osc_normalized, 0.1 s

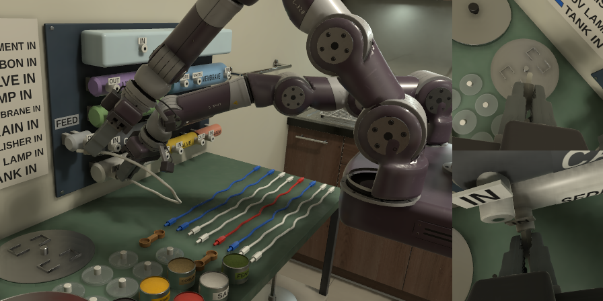R 675 163 970, 58 10 -81, -2 -99 -13, 11. L 580 344 1110, 49 42 -76, 66 -75 2, 11. Base. Camera -69 917 1398, 49 -81 -32, -85 -53 6

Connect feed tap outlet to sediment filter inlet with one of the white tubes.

[-0.010, -0.003, -0.002, -0.004, -0.014, 0.017, 1.00, -0.005, -0.001, 0.003, 0.001, -0.003, 0.000, 1.00, 0.000, 0.000, 0.000]
